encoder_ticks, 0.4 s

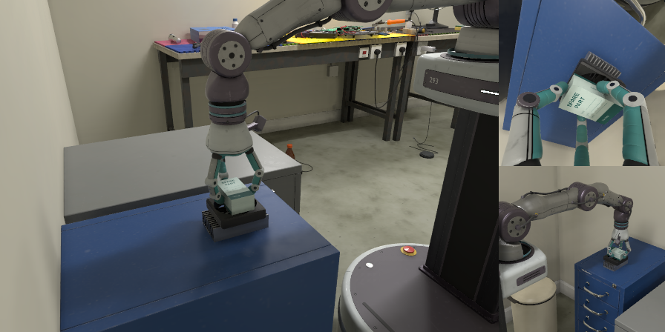R joints 5 81 37 62 -95, 569 -46 683, 0 0 -100, 0 100 0, 44, tips 0 -28 123, 25 15 123, -25 14 123. Torso joints 524. Camera 772 485 983, -37 -83 -41, -91 42 -2
2107,2970,2474,2748,966,44,0,-28,123,25,15,123,-25,14,123,524

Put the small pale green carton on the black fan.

2107,2969,2475,2747,967,69,0,-41,123,36,21,123,-36,21,123,524
